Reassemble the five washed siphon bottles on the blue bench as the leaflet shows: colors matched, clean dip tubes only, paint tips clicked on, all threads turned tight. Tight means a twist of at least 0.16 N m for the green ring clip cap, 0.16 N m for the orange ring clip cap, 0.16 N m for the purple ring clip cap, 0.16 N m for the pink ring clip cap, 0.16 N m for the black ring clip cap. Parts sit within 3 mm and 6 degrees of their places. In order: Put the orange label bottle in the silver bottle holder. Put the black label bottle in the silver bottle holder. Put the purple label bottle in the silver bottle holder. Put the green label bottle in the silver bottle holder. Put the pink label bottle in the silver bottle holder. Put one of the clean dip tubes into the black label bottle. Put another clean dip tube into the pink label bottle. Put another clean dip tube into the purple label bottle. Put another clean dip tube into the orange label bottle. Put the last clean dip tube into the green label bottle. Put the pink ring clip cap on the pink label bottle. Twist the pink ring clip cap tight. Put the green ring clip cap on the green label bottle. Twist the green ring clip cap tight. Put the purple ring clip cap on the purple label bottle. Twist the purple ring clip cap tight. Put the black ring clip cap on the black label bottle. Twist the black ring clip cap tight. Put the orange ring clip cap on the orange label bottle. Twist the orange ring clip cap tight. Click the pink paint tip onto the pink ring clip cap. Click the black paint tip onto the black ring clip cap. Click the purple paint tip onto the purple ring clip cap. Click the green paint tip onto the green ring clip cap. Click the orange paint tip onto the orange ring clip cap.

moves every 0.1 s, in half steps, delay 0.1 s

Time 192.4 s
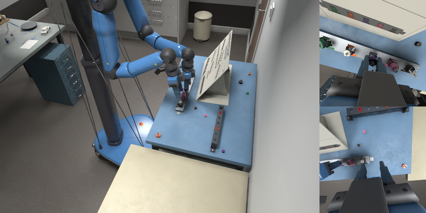C545 R519712485524597494476500403040e433685506 L533743534500600500475500403024e473677587

L500500503500610500500
L500500503503608500500
L500500503503608500500
L500500503501610498500
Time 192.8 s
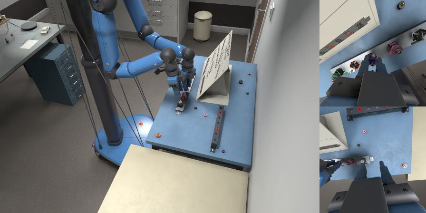C545 R519712485524597494476500403040e433685506 L533743534500600499411500454024e473677587

L500500503501610498500
L502500501501610498500
L502500501500610500500
L502500501500608500500
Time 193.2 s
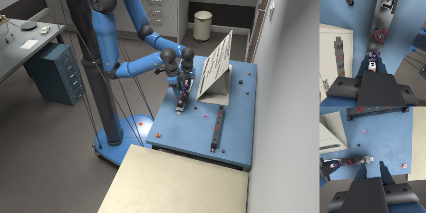C545 R519712485524597494476500403040e433685506 L533743534500600500407500536024e473677587

L502500501501608498500
L502500501501610498500
L500500500500610500500
L500498500500610500500
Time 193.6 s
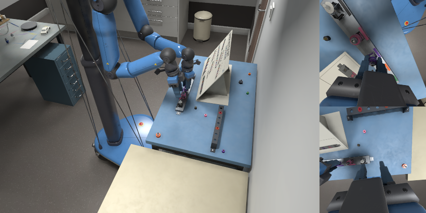C545 R519712485524597494476500403040e433685506 L533743534500600500474500597024e473677587

L500500500500608500500
L500500500500598500500
L500498500500558500500
hold
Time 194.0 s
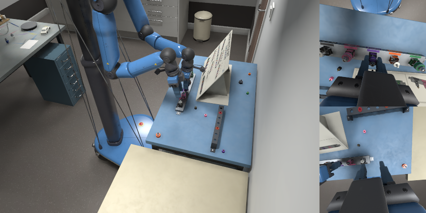C545 R519712485524597494476500403040e433685506 L533743534500600500542500591024e473677587

L500500500500502500500
hold
L500500500500500500510
L500498500500500500509
hold
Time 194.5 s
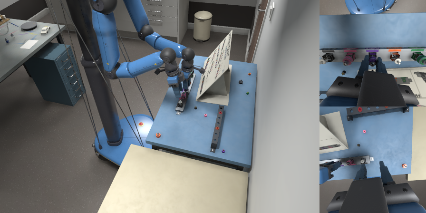C545 R519712485524597494476500403040e433685506 L533743534500600500549500587024e473677587

hold
L499500502500490500500
L499500502500450500500
L500500500500410500500
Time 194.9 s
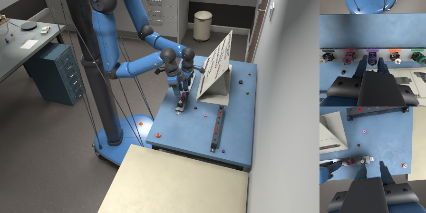C545 R519712485524597494476500403040e433685506 L533743534500600500542500591033e473677587

L500500500500394500500
L500500500501390498500
L500500500501390498500
L500498500500392500500
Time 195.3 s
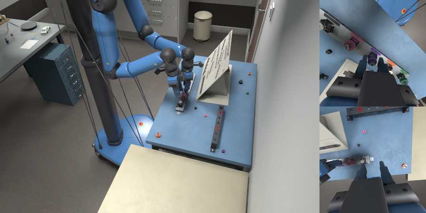C545 R519712485524597494476500403040e433685506 L533743534500600500473500596033e473677587

L500498500500392500500
L500500500498390499500
L500500500498390499500
L499500502500390500500
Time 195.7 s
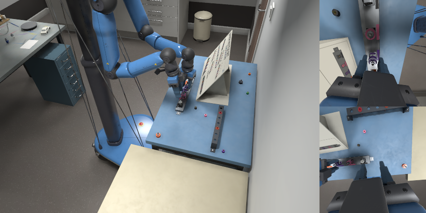C545 R519712485524597494476500403040e433685506 L533743534501600500406501535033e473677587

L500498500500390500500
L498500499500392500500
L500500500500392500500
L500500500500390500500
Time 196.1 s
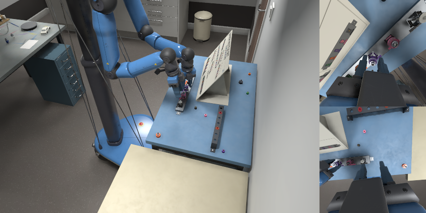C545 R519712485524597494476500403040e433685506 L533743534500600500411500454033e473677587

L500498500500390500500
L500500500500392500500
L500500500498392499500
L500500500498390499500
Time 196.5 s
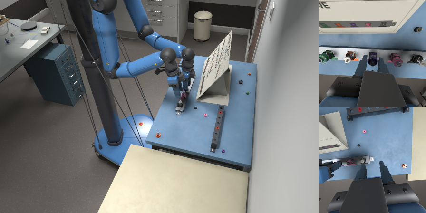C545 R519712485524597494476500403040e433685506 L533743534500600500466500406033e473677586

L499500502500390500500
L500498500500392500500
L500498500500392500500
L500500500498390499500
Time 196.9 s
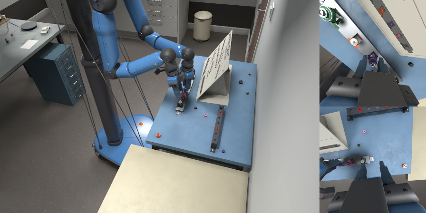C545 R519712485524597494476500403040e433685506 L533743534500600500547500412033e473677587

L500500500498390499500
L500500500500392500500
L500498500500390500500
L499500502500390500500
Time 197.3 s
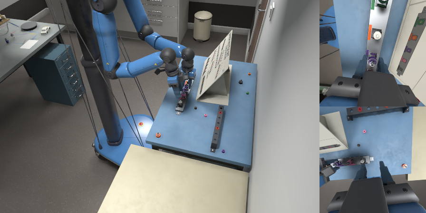C545 R519712485524597494476500403040e433685506 L533743534500600500597500476033e473677587

L497500500500392500500
L498500499500402500467
L500500500500442500500
hold
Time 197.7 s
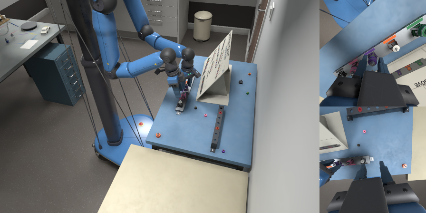C545 R519712485524597494476500403040e433685506 L533743534500600500584500554033e473677587

L500498500500498500500
hold
hold
L500500500498510499500
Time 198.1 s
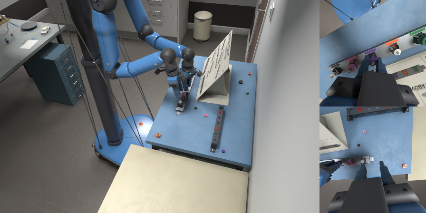C545 R519712485524597494476500403040e433685506 L533743534500600500580500560024e473677586

L500500500500552500500
L500500500500592500500
L500500500500606500500
L500500500500608500500
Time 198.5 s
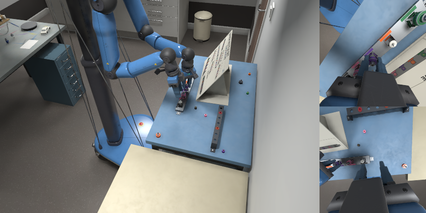C545 R519712485524597494476500403040e433685506 L533743534500600500600500507024e473677587

L500500500500610500500
L500500500500610500500
L500500500500608500500
L500500500500608500500
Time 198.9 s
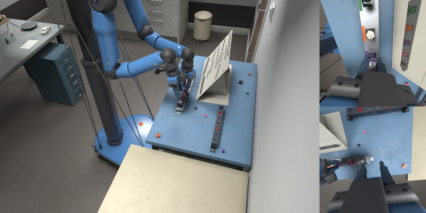C545 R519712485524597494476500403040e433685506 L533743534500600500578500438024e473677587

L499498502502610501500
L499498502502610501500
L499500502502608501500
L499500502500608500500
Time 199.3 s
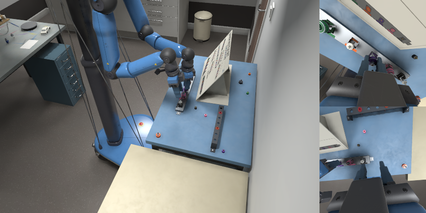C545 R519712485524597494476500403040e433685506 L533743534500600500506500400024e473677587

L499500502500610500500
L499500502503610500500
L499500502503610500500
L500500503502610501500
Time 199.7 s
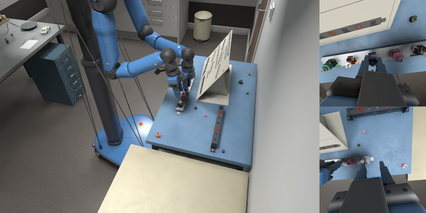C545 R519712485524597494476500403040e433685506 L533743534500600500423500437024e473677587

L500500503502608501500
L500500503501608498500
L500500503501610498500
L500498503501610498500
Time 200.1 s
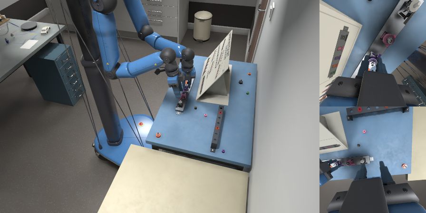C545 R519712485524597494476500403040e433685506 L533743534500600499401500515024e473677587

L502498501503608500500
L502500501503610500500
L502500501500610500500
L502500501500608500500
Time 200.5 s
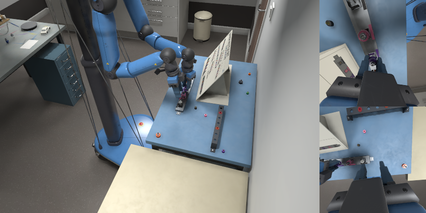C545 R519712485524597494476500403040e433685506 L533743534500600500437500578024e473677586

L502500501501608498500
L500500500501610498500
L500498500500610500500
L502498501500600500500
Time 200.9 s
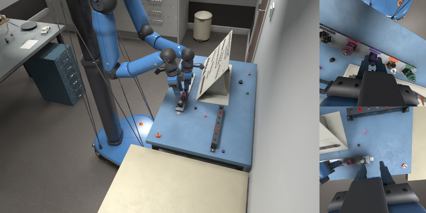C545 R519712485524597494476500403040e433685506 L533743534500600500515500599024e473677586

L502500501500558500500
L502500501500518500500
hold
hold
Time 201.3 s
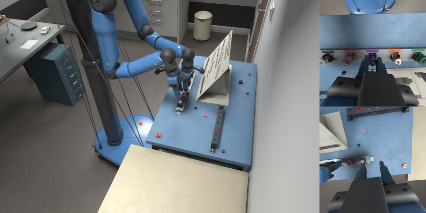C545 R519712485524597494476500403040e433685506 L533743534500600500550500587024e473677587

L500498500501500498510
L500498500501500498509
hold
hold
hold
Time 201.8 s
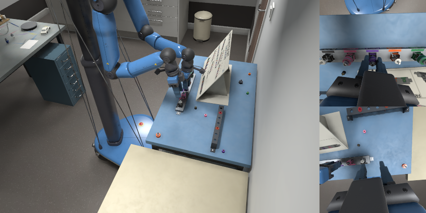C545 R519712485524597494476500403040e433685506 L533743534500600500550500587033e473677586

hold
L500500500500490500500
L500500500500448500500
L500500500498408499500
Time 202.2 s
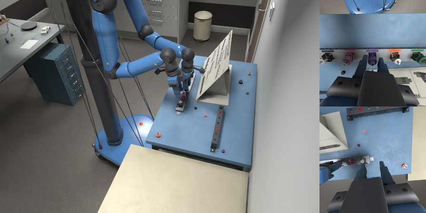C545 R519712485524597494476500403040e433685506 L533743534500600500547500588033e473677586

L499500502498392499500
L499500502500390500500
L500500500500390500500
L500500500500390500500
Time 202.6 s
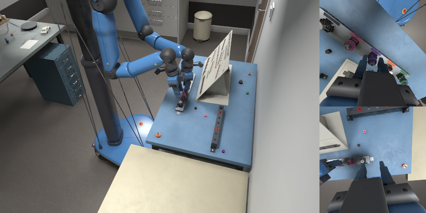C545 R519712485524597494476500403040e433685506 L533743534500600500472500596033e473677587

L500500500500390500500
L500498500500390500500
L500498500500390500500
L500500500500390500500
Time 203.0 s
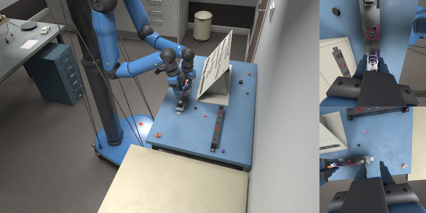C545 R519712485524597494476500403040e433685506 L533743534500600500410500543033e473677587

L500500500498390499500
L500500500498390499500
L497500500500390500500
L498498499500390500500
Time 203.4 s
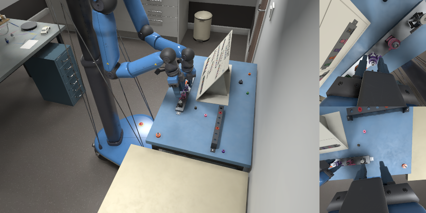C545 R519712485524597494476500403040e433685506 L533743534501600500408500461033e473677587

L500498500500390500500
L500500500500390500500
L500500500500390500500
L500500500498390499500
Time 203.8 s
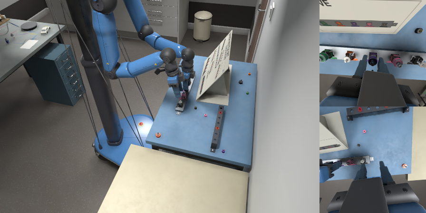C545 R519712485524597494476500403040e433685506 L533743534500600500469500405033e473677586

L500500500498390499500
L499500502500390500500
L500498500500390500500
L500498500500400500467
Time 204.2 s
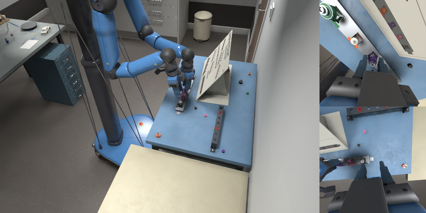C545 R519712485524597494476500403040e433685506 L533743534500600500550500414033e473677587

L500500500500440500500
hold
hold
L500500500500510500500
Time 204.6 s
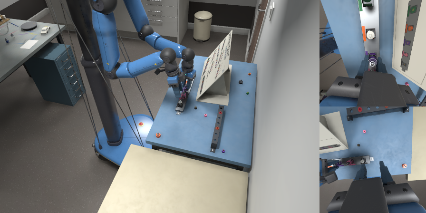C545 R519712485524597494476500403040e433685506 L533743534500600500584500446025e473677586

L500500500500550500500
L500500500500588500500
L500500500500604500500
L500500500500606500500
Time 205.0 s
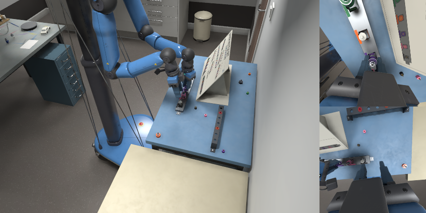C545 R519712485524597494476500403040e433685506 L533743534500600500552500414024e473677586

L499500502500606500500
L499500502500606500500
L499500502502606501500
L499500502502606501500
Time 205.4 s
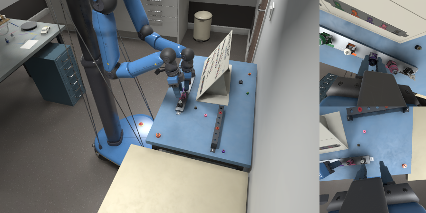C545 R519712485524597494476500403040e433685506 L533743534501600499473500404024e473677587

L499500502502606501500
L499500502502606501500
L499500502502606501500
L499500502500596500500
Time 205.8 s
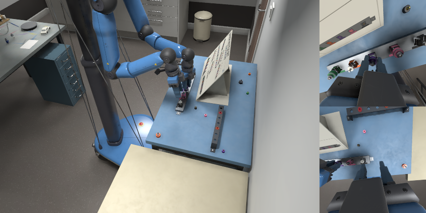C545 R519712485524597494476500403040e433685506 L533743534500600500417500445024e473677587

L500500503500556500500
L500500503503518500500
hold
hold
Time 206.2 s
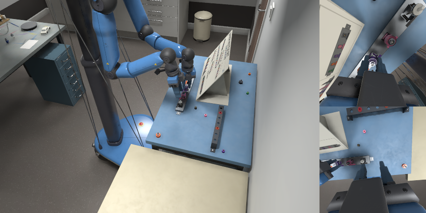C545 R519712485524597494476500403040e433685506 L533743534500600500401500488024e473677587

L500500503500534500500
L500500503500570500500
L500500503500584500500
L500500503501584498500
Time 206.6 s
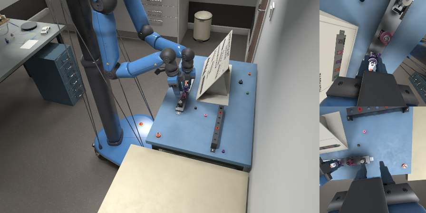C545 R519712485524597494476500403040e433685506 L533743534500600499402500522024e473677587

L500500503503584500500
L502500501503586500500
L500500500500586500500
L498500499500580500500
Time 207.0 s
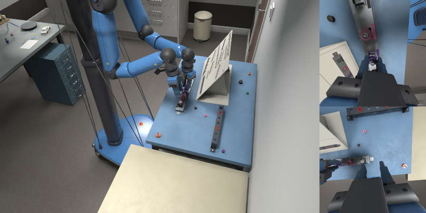C545 R519712485524597494476500403040e433685506 L533743534500600500429500571025e473677587

L497500500500550500500
L499500502500518500500
hold
hold
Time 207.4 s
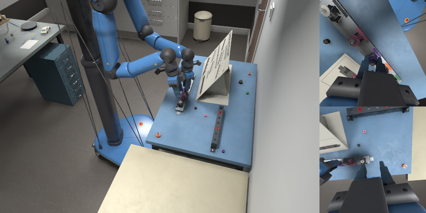C545 R519712485524597494476500403040e433685506 L533743534501600500461500592024e473677587

L500500500500500500510
hold
hold
hold
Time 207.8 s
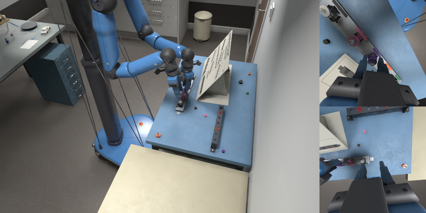C545 R519712485524597494476500403040e433685506 L533743534501600500461500592034e473677587

L500498500500494500500
L500498500500454500500
L500500500500412500500
L500500500500394500500
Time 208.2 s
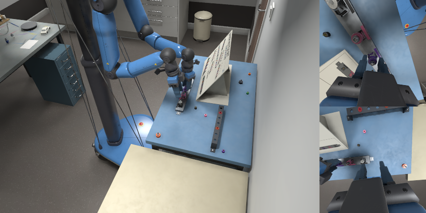C545 R519712485524597494476500403040e433685506 L533743534500600500432500573034e473677587

L500498500500392500500
L500498500500392500500
L500500500500392500500
L499500502500392500500
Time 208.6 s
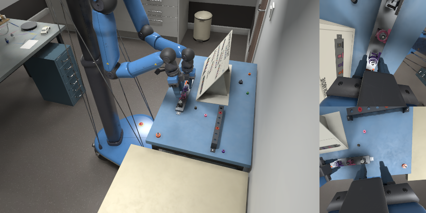C545 R519712485524597494476500403040e433685506 L533743534500600500400500509034e473677587

L500498500500392500500
L500500500498392499500
L500500500498392499500
L497500500500392500500
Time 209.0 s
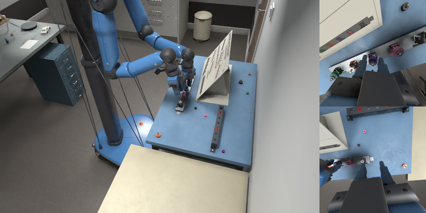C545 R519712485524597494476500403040e433685506 L533743534501600500434500425034e473677587

L498498499500400500466
L500498500500438500500
hold
L500500500
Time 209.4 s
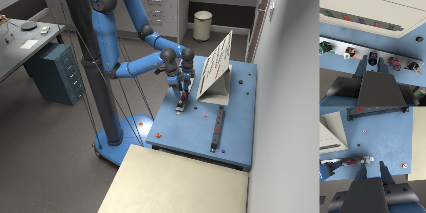C545 R519712485524597494476500403040e433685506 L533743534500600500476500403024e473677587

L500500500500500500500
hold
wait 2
L500500500500540500500
L500500500500580500500
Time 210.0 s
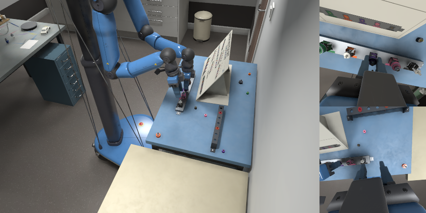C545 R519712485524597494476500403040e433685506 L533743534500600500465500406024e473677586

L499500502500594500500
L500500500500468500500
hold
hold
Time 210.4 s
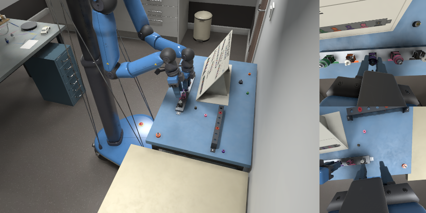C545 R519712485524597494476500403040e433685506 L533743534500600500459500409025e473677587

hold
hold
L500500500500532500500
L500500500500568500500
